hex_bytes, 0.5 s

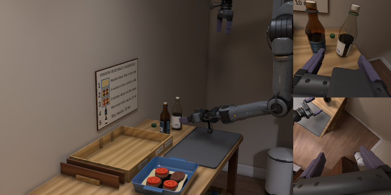R 452 225 2268, -7 100 1, -32 -3 95, 94. L 235 691 2026, -60 34 73, 77 0 63, 94. Base. Camera 790, 0 27 96, 100 0 0

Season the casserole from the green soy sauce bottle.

80080080080080080000080885A8107C080581C000800800800
